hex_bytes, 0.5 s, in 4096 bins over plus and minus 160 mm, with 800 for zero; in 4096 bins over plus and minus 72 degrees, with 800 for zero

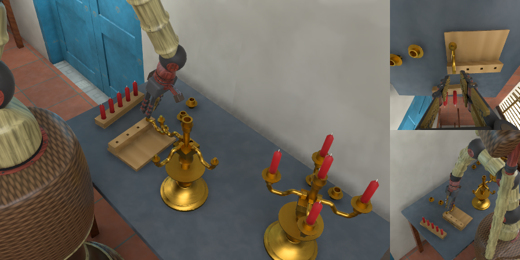R -121 843 975, -30 93 23, -63 -1 -77, 28. Base. Camera 1700, 3 70 72, 100 -4 0

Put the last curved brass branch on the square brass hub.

8CF7D89AB800800800C90800800800
